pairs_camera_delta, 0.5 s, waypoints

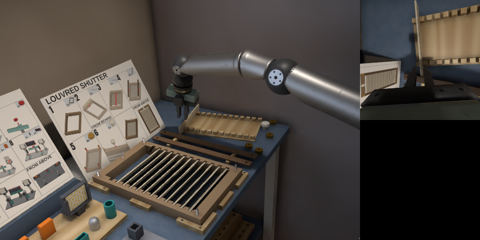R 10 -18 1329, 0 75 67, 92 25 -28, 17. Base. Camera 1459, -8 -89 -45

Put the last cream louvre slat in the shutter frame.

position x=+9 y=+0 z=+20 rotation rx=+0.3 ry=-0.2 rz=+0.6
